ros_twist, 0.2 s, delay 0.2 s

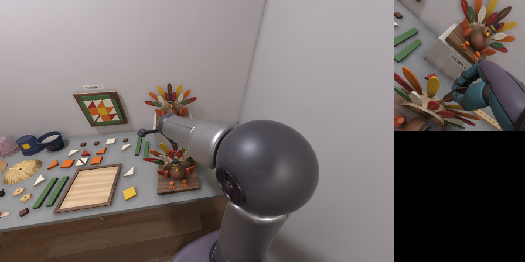R 531 66 197, 8 -8 -99, 99 -13 9, 0, tips 15 38 123, 23 53 125, 6 51 124, -10 43 56, -22 42 51. Base. Head -20 40. Camera 21 126 681, 72 -26 -64, -34 -94 0

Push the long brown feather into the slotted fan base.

twist: {linear: {x: 0.000, y: 0.000, z: 0.000}, angular: {x: 0.00, y: 0.00, z: 0.00}}
gripper: {position: 0.000}
thumb: {thumb_x: -0.007, thumb_y: 0.002, thumb_z: 0.003}
index: {index_x: 0.000, index_y: 0.000, index_z: 0.000}
middle: {middle_x: 0.000, middle_y: 0.000, middle_z: 0.000}
ring: {ring_x: 0.000, ring_y: 0.000, ring_z: 0.000}
little: {little_x: 0.000, little_y: 0.000, little_z: 0.000}
cmd_vel: {linear: {x: 0.000, y: 0.000}, angular: {z: 0.00}}
head: {pan: 0.00, tilt: 0.00}
